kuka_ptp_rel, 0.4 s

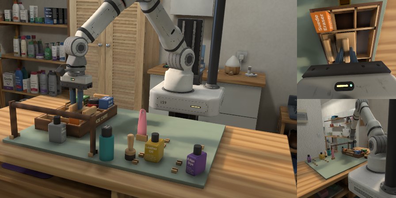R joints 30 37 95 0 47 -28, 557 -281 88, 0 0 -100, -3 -100 0, 17. Torso joints 527. Base. Camera 1525 320 440, -92 -30 -27, -32 95 5

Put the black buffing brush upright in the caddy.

PTP_REL {A1 -0.02, A2 0.85, A3 0.15, A4 0.00, A5 -1.00, A6 0.02}
GRIP(12.4)
